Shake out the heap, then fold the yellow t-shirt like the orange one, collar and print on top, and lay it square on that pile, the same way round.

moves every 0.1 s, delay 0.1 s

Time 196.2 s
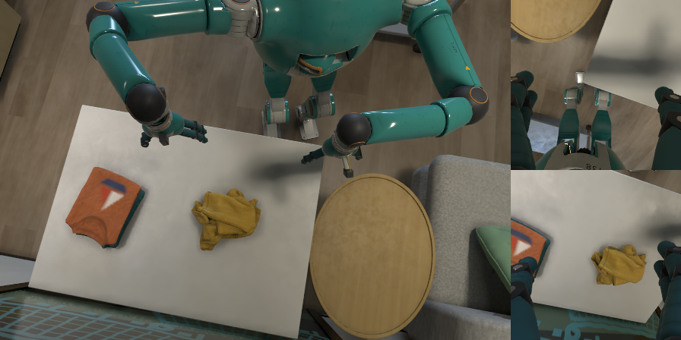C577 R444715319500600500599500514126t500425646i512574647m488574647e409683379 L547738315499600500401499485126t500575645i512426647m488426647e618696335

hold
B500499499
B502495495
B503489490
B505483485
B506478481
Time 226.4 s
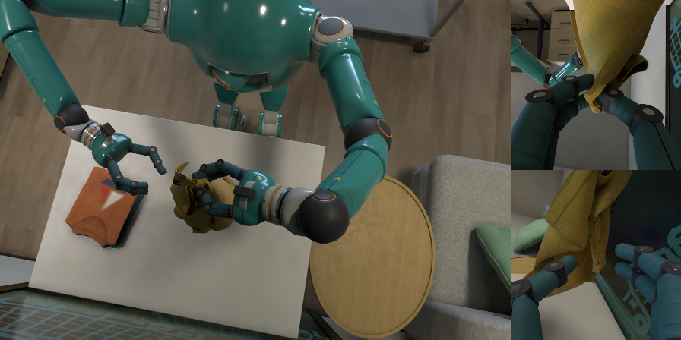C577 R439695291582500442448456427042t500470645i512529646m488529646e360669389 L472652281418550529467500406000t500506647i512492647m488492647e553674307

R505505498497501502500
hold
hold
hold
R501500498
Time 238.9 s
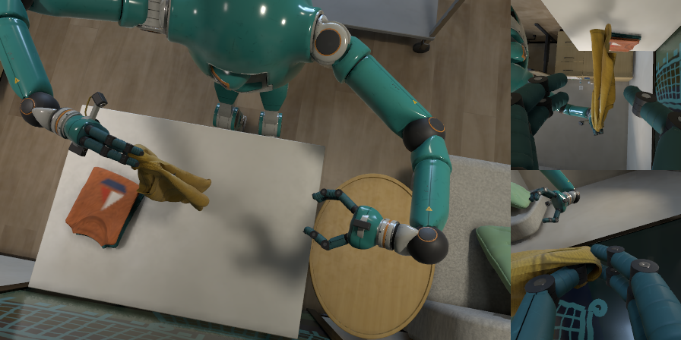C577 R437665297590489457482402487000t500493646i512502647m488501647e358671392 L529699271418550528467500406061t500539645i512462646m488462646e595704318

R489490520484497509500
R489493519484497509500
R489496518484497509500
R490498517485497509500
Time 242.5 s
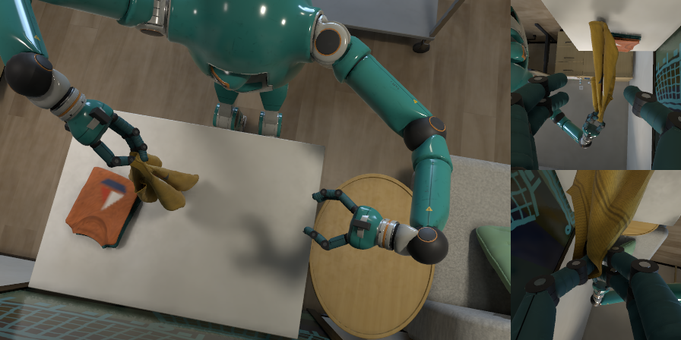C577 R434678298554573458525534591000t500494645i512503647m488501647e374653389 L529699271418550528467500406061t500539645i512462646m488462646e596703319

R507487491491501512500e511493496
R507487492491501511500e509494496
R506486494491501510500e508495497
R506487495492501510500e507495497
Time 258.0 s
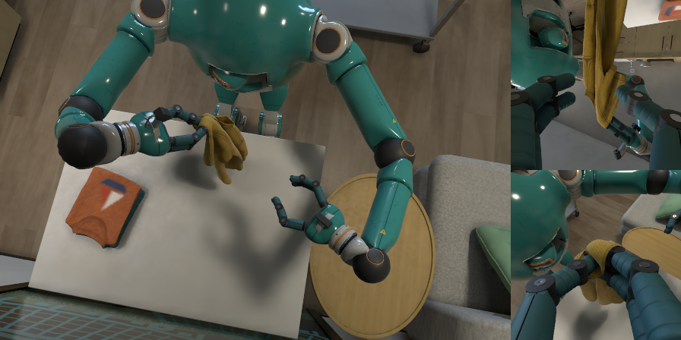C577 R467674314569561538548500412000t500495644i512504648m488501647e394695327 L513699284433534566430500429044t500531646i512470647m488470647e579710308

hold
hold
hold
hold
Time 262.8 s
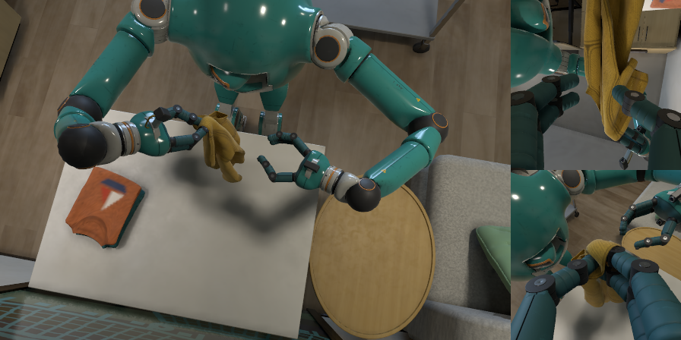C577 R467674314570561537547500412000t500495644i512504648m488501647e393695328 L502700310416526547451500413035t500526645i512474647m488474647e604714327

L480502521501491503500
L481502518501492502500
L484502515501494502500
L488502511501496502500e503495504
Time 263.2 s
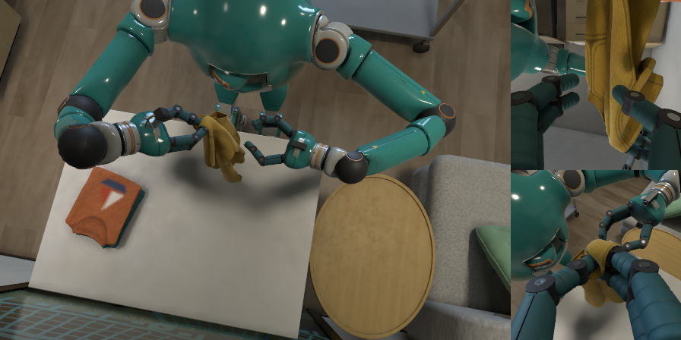C577 R467674314570561537547500412000t500495644i512504648m488501647e393695328 L494701319410523537462500407035t500526645i512474647m488474647e608713331

L492501507500497501500e501494502
L496500503
hold
hold
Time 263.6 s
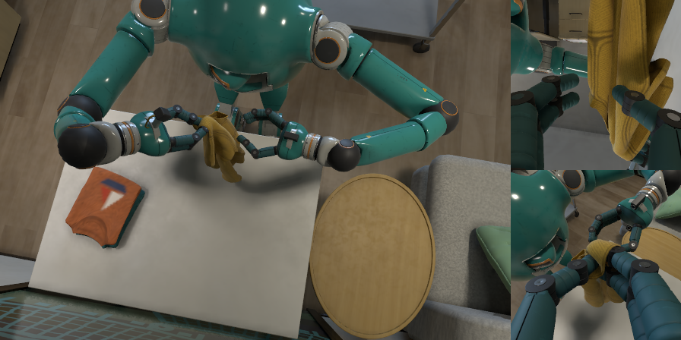C577 R467674314570561537547500412000t500495644i512504648m488501647e393695328 L490701322408521533466500406035t500526645i512474647m488474647e609711332

L500500500
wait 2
L498500502
L496501504
L494501507
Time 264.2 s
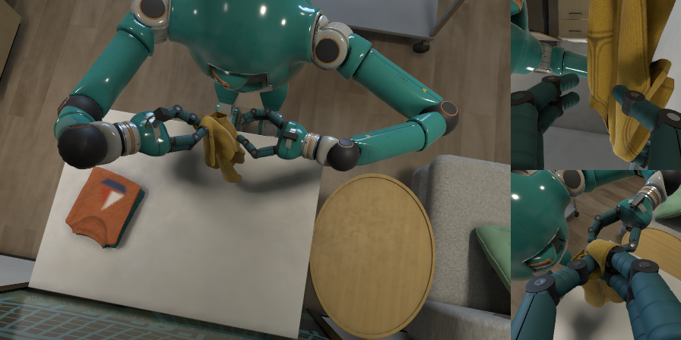C577 R467674314570561537547500412000t500495644i512504648m488501647e393695328 L489701322408521533466500406035t500526645i512474647m488474647e609711332

L492502509
L489502508
L488503507
L487502506
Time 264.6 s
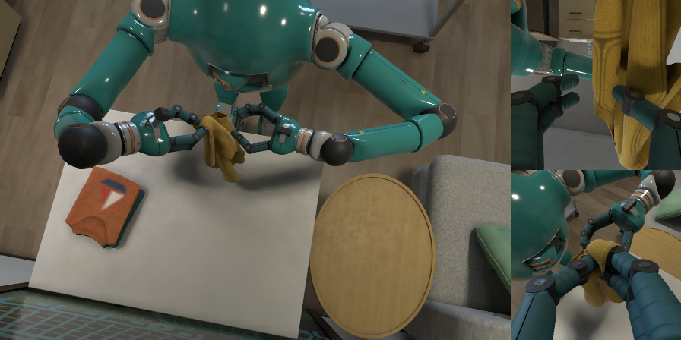C577 R467674314570561537547500412000t500495644i512504648m488501647e393695328 L485702326408521533466500406035t500526645i512474647m488474647e607711330

L487502505
L487503505
L487503504
L490502502
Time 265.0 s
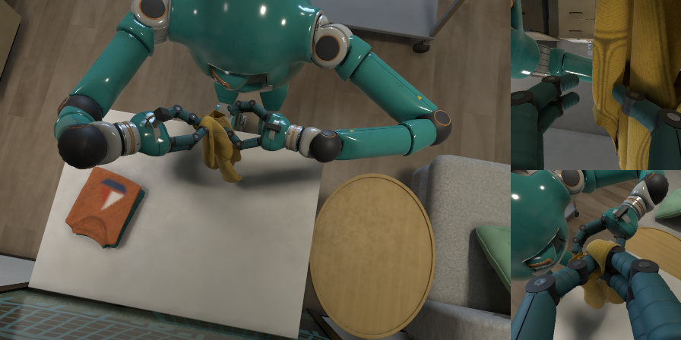C577 R467674314570561537547500412000t500495644i512504648m488501647e393695328 L480704328408521533466500406035t500526645i512474647m488474647e604711326

L493501501
L497500501
hold
hold
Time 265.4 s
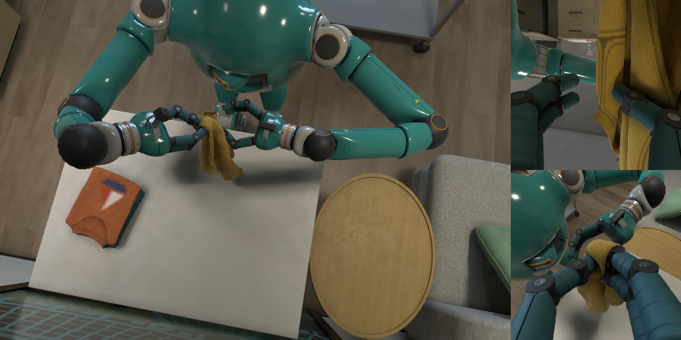C577 R467674314570561537547500412000t500495644i512504648m488501647e393695328 L477704329408521533466500406035t500526645i512474647m488474647e602711324

hold
hold
hold
hold
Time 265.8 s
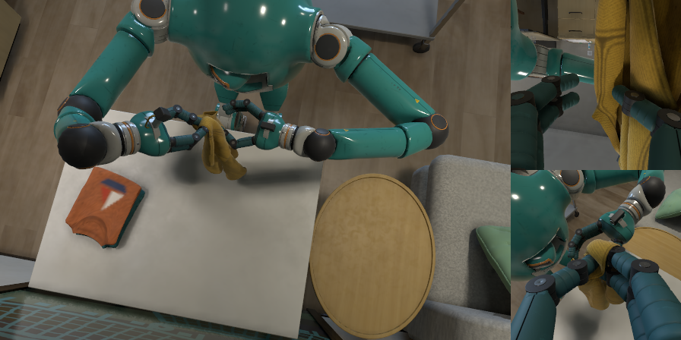C577 R467674314570561537547500412000t500495644i512504648m488501647e393695328 L477704329408521533466500406035t500526645i512474647m488474647e602711324

hold
hold
hold
Lt500496501i500505500m500505500
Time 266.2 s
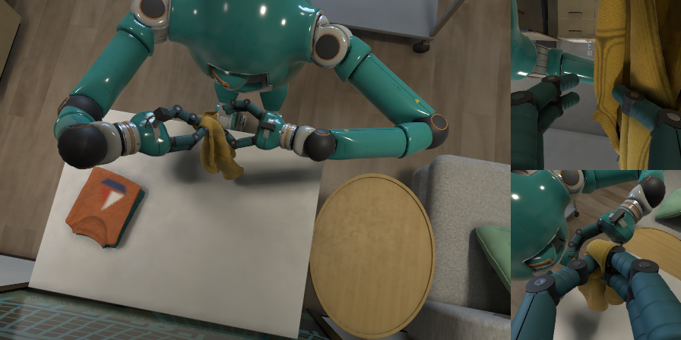C577 R467674314570561537547500412000t500495644i512504648m488501647e393695328 L477704329408521533466500406035t500526645i512474647m488474647e602711324

L499501499
Lt500496500i500505500m500505500
L498500499t500494500i500505500m500505500
Lt500494500i500505500m500505500
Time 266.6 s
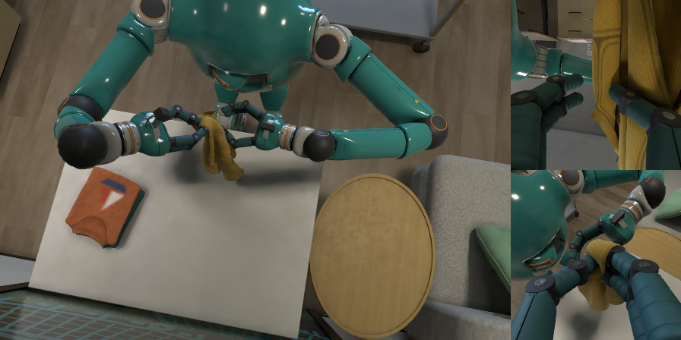C577 R467674314570561537547500412000t500495644i512504648m488501647e393695328 L477704328408521533466500406027t500522646i512479647m488479647e602712324

L499500499t500495500i500505500m500505500
Lt500494500i500505500m500505500
Lt500494500i500505500m500505500
Lt500495500i500505500m500505500
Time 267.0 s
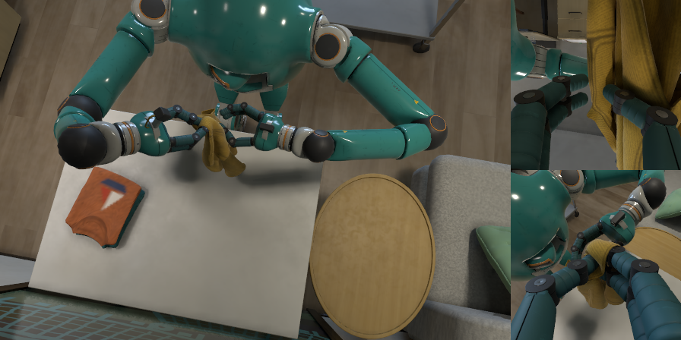C577 R467674314570561537547500412000t500495644i512504648m488501647e393695328 L477704328408521533466500406014t500515646i512485647m488485647e601712323

Lt500495500i500505500m500506500
Lt500495500i500505500m500506500
Lt500495500i500505500m500506500
Lt500495500i500506500m500506500
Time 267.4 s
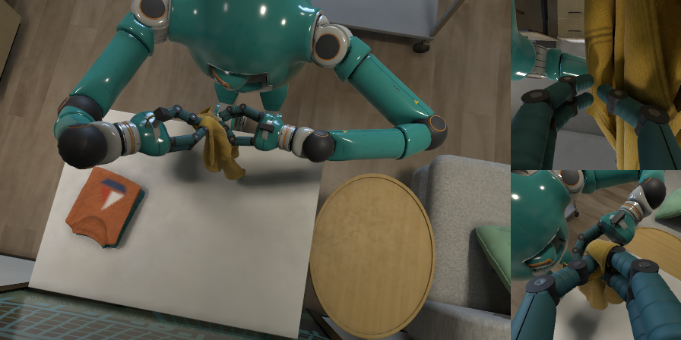C577 R467674314570561537547500412000t500495644i512504648m488501647e393695328 L477704328408521533466500406001t500509646i512490647m488491647e601712323

Lt500495500i500506500m500506500
Lt500495500i500506500m500506500
Lt500497499i500503499m500503499
Lt500490495i500508496m500508496
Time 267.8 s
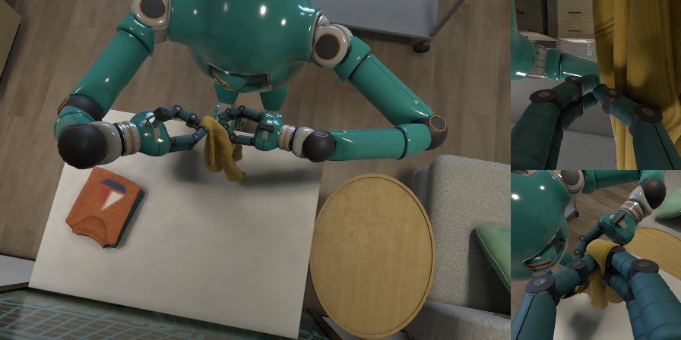C577 R467674314570561537547500412000t500495644i512504648m488501647e393695328 L477704328408521533466500406000t500505647i512495648m488496648e601712323

Lt500479488i500516492m500517491
Lt500471480i500523487m500524486
Lt500470479i500525486m500525485
hold
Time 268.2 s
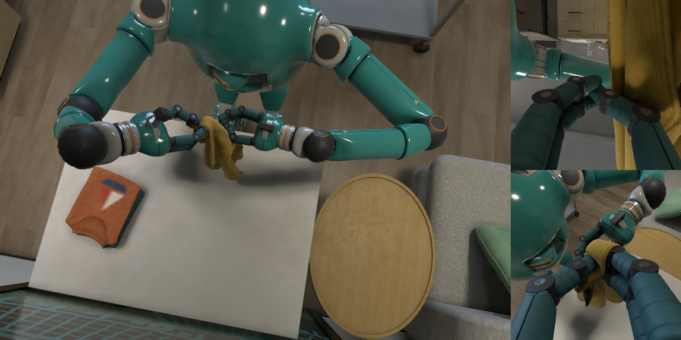C577 R467674314570561537547500412000t500495644i512504648m488501647e393695328 L477704328408521533466500406000t500499643i512499646m488500646e601712323

Lt500476482i500520487
Lt500477483m500519488
hold
hold
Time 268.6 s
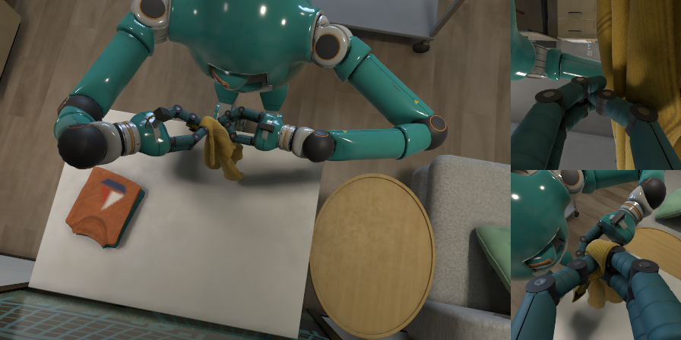C577 R467674314570561537547500412000t500495644i512504648m488501647e393695328 L477704328408521533466500406000t500497642i512503644m488503644e601712323

Li500518489
hold
hold
hold
